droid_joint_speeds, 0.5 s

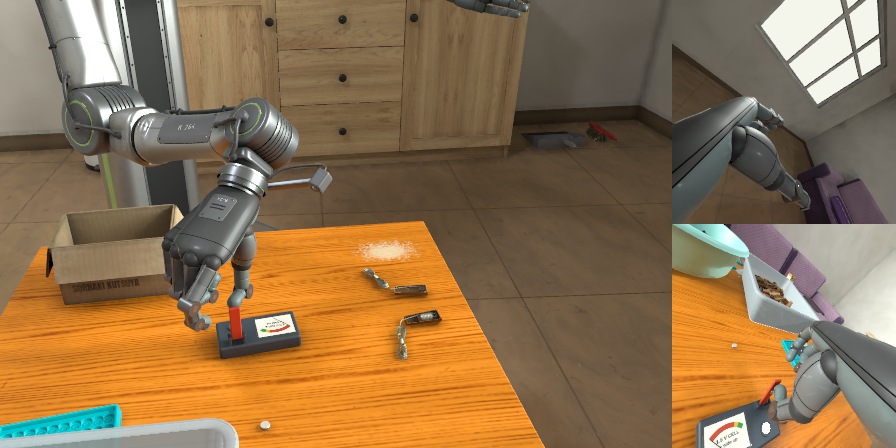R joints 20 9 84 -39 -93 76, 629 -445 77, 4 -21 -98, 21 -96 21, 27, tips 20 25 128, 20 87 130, 7 52 89, -12 48 79, -25 46 71. L joints -18 56 120 -13 -15 157, 547 472 355, 74 -67 -6, -67 -74 8, 114, tips 18 13 147, 25 -124 148, 5 -124 149, -15 -125 145, -33 -123 122. Torso joints 663. Camera 1116 -834 546, -54 69 -48, 79 61 -1

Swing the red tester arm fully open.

[0.02, 0.01, -0.03, 0.02, 0.01, 0.01, 0.77, 0.000, 0.000, 0.000, 0.000, 0.000, 0.000, 0.000, 0.000, 0.000, 0.000, 0.000, 0.000, 0.000, 0.000, 0.000, 0.00, 0.00, 0.00, 0.00, 0.00, 0.00, 0.00, 0.000, 0.000, 0.000, 0.000, 0.000, 0.000, 0.000, 0.000, 0.000, 0.000, 0.000, 0.000, 0.000, 0.000, 0.000, 0.000]
